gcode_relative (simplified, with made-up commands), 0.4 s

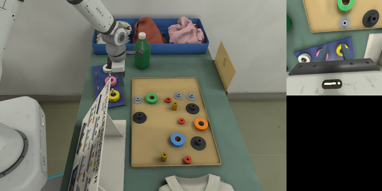R 496 243 91, 7 -1 -100, -28 -96 -1, 43. Base. Camera 365 -398 720, 22 62 -75, 95 -32 1

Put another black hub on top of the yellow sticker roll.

G91 G1 X11.9 Y-66.2 Z-8.5 A0.3 B1.9 C-15.4 S42.6
